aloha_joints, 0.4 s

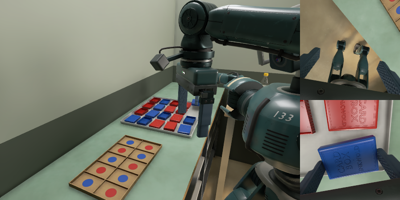R joints 92 124 -92 57 -90 89 -40, -10 -780 65, 0 0 -100, -45 -89 0, 98. L joints 144 22 -112 85 -42 98 -124, 406 95 364, 0 0 -100, 0 -100 0, 110. Torso joints 368. Base. Camera 566 461 549, -16 -93 -34, -98 17 0
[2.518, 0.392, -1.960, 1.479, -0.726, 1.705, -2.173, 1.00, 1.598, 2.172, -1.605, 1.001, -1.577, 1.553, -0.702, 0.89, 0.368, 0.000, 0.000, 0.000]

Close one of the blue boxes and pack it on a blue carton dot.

[2.518, 0.392, -1.961, 1.479, -0.727, 1.704, -2.172, 1.00, 1.551, 2.277, -1.504, 1.486, -1.560, 1.628, -0.509, 0.79, 0.368, 0.000, 0.000, 0.000]
